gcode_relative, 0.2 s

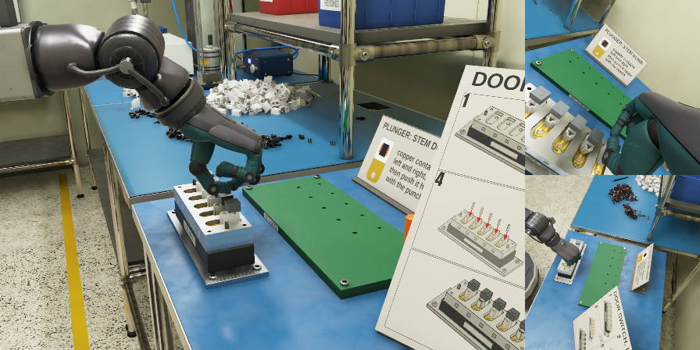R 698 -160 88, 0 0 -100, 100 0 0, 0, tips 17 41 103, 20 52 102, 7 33 76, -8 29 68, -17 31 61. Base. Camera 504 -839 368, 31 89 -34, 94 -34 -4

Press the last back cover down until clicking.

G91 G1 X0.4 Y-11.4 Z-3.3
